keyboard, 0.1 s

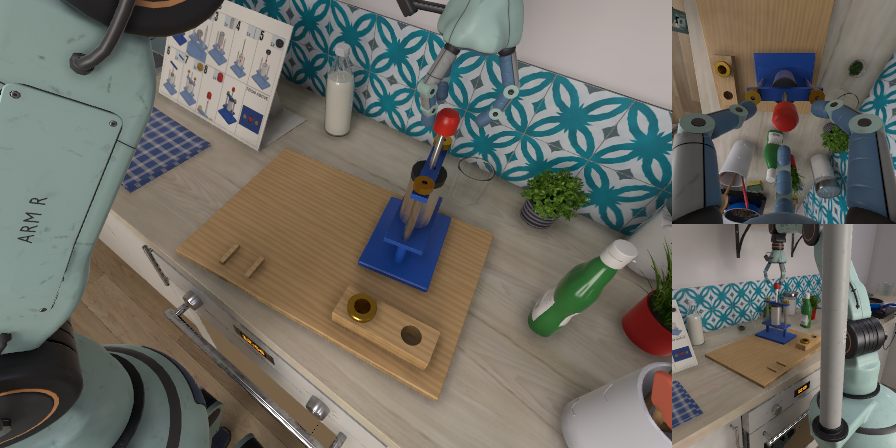R 176 262 438, 0 100 0, 82 0 57, 70, tips 0 -43 146, 37 21 147, -37 22 147. Base. Camera 590, 4 77 64, 100 -5 0

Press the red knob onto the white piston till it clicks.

> a7 r15 s4 z11
